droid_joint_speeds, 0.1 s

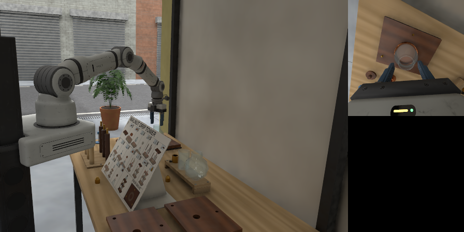R joints -7 72 52 0 57 7, 776 89 863, 0 0 -100, 0 -100 0, 64. Torso joints 599. Base. Camera -542 -984 1293, 79 57 -22, 59 -81 3

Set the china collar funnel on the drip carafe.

[-0.15, -0.47, 0.64, 0.00, -0.17, 0.06, 0.42, -0.001, 0.000, 0.000, 0.00]
